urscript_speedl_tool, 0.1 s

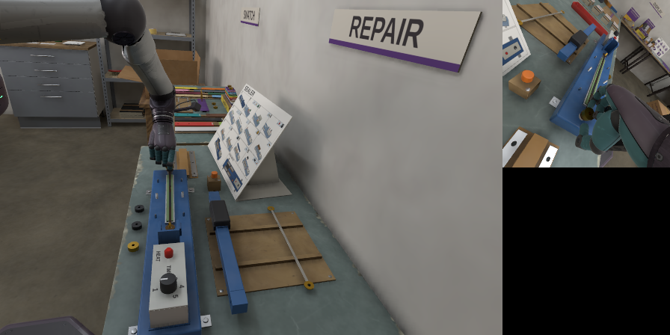R -215 441 824, 0 100 -1, 23 0 -97, 17, tips 17 25 106, 17 72 108, 6 43 74, -10 40 66, -21 39 60. Base. Camera 511, 4 45 89, 100 -8 0

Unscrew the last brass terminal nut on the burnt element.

speedl(in_tool([-0.021, 0.026, -0.001, 0.00, 0.00, 0.00]), a=5)
rq_move(211)
set_thumb([0.000, 0.000, 0.000])
set_index([0.000, 0.000, 0.000])
set_middle([0.000, 0.000, 0.000])
set_ring([0.000, 0.000, 0.000])
set_little([0.000, 0.000, 0.000])
set_base([0.000, 0.000, 0.00])
